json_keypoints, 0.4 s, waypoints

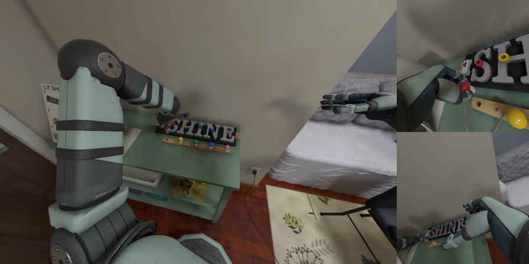R 486 -125 386, -1 95 -31, 96 -8 -26, 81, tips 13 -10 103, 18 89 104, 3 90 105, -11 90 102. L 494 400 71, 0 0 -100, -49 -87 0, 11, tips 12 -27 104, 20 -50 106, 5 -51 105, -8 -34 50. Base. Camera 125 35 558, 62 31 -72, 44 -90 0
{"right": {"points": [487.0, -239.2, 422.5, 437.9, -121.1, 398.7, 534.8, -128.9, 372.6], "thumb": [12.5, -10.3, 103.3], "index": [17.8, 89.0, 104.3], "middle": [3.3, 89.6, 105.3], "ring": [-10.6, 89.9, 102.2]}, "left": {"points": [494.1, 399.7, 191.0, 486.1, 386.9, 71.0, 501.2, 413.4, 71.0], "thumb": [12.3, -27.3, 104.2], "index": [20.1, -50.3, 105.6], "middle": [5.0, -50.6, 104.8], "ring": [-8.3, -33.8, 50.0]}, "base": [0.0, 0.0, 0.000]}

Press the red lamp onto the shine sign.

{"right": {"points": [488.5, -238.8, 421.8, 439.3, -120.7, 398.1, 536.2, -128.5, 371.9]}, "left": {"points": [559.5, 414.0, 200.8, 554.0, 405.8, 80.8, 563.9, 423.1, 80.8], "thumb": [14.3, -41.6, 99.8], "index": [18.2, -40.6, 102.3], "middle": [4.9, -45.7, 101.7], "ring": [-8.3, -34.3, 48.5]}}
